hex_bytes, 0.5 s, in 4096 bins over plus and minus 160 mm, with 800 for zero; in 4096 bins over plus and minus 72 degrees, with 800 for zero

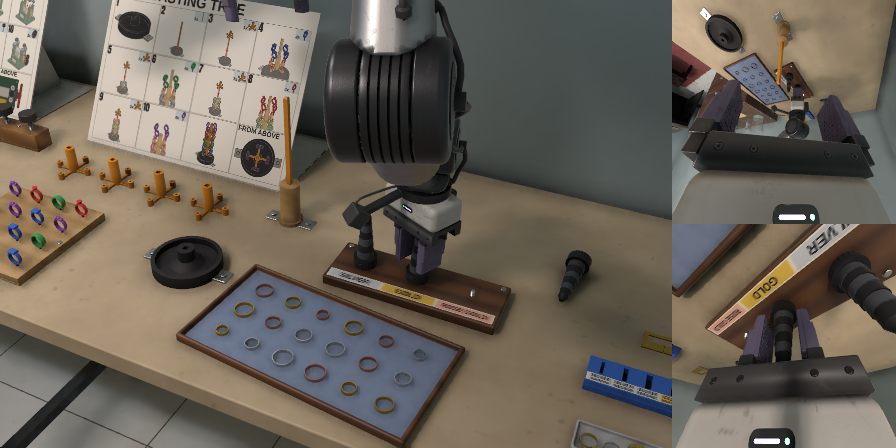R 115 610 800, 0 100 0, -61 0 79, 31. L -98 350 1042, 10 96 -25, 92 0 38, 94. Base. Camera 670, 0 57 82, 100 0 0

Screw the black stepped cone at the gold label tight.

80C8038057FF7FD1BCAA4800800800800800800000800800800
